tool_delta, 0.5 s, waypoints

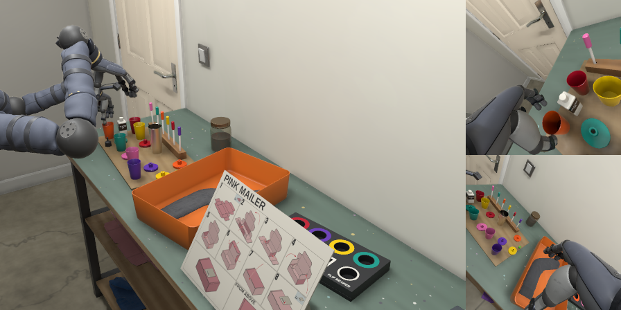R -366 510 1427, 0 100 0, 69 0 73, 96, tips 15 -12 123, 21 106 124, 4 106 125, -13 107 122, -28 104 102. L -542 800 1983, 0 100 0, -6 0 -100, 57, tips 15 -11 124, 24 -83 125, 6 -83 125, -10 -40 66, -22 -39 60. Base. Camera 1783, -1 44 90, 100 2 0

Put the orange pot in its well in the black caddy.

R500500500500500500500 L501499528500500500490t500495500i500505500m500505500r500500500l500500500
